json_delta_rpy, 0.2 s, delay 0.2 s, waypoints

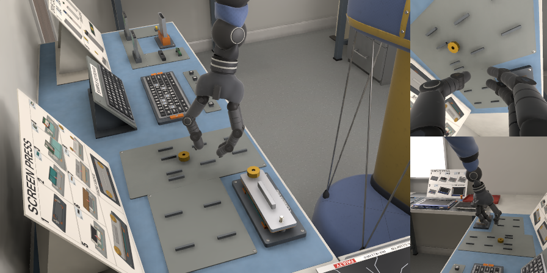R 802 48 82, 31 12 -94, -71 68 -15, 33, tips 0 -29 176, 15 27 178, -15 27 178. Camera 1213 801 703, -38 -73 -57, -86 50 -7

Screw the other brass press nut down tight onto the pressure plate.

{"arm": {"position": {"x": 28.2, "y": -56.3, "z": -9.4}, "rotation": {"roll": -9.7, "pitch": 10.2, "yaw": 35.0}, "thumb": {"thumb_x": 0.0, "thumb_y": 0.1, "thumb_z": -0.1}, "index": {"index_x": 0.0, "index_y": 0.1, "index_z": -0.1}, "middle": {"middle_x": 0.0, "middle_y": 0.1, "middle_z": -0.1}}}
